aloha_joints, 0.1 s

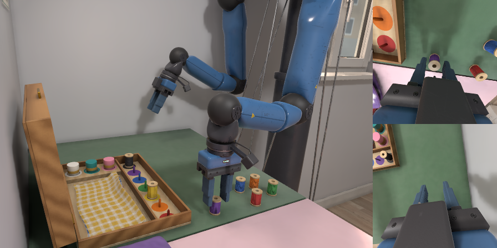R joints -2 -17 135 -1 -90 2, 409 -209 147, 46 0 -89, 0 -100 0, 38. L joints 13 3 100 0 -103 -103, 445 297 43, 0 0 -100, -100 0 0, 40. Torso joints 706. Base. Camera 814 795 410, -46 -84 -29, -88 47 5
[0.222, 0.055, 1.747, 0.004, -1.806, -1.794, 0.42, -0.028, -0.299, 2.349, -0.013, -1.576, 0.027, 0.41, 0.706, 0.000, 0.000, 0.000]

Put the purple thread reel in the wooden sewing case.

[0.221, 0.051, 1.719, 0.002, -1.772, -1.792, 0.42, -0.027, -0.299, 2.349, -0.013, -1.576, 0.027, 0.41, 0.706, 0.000, 0.000, 0.000]
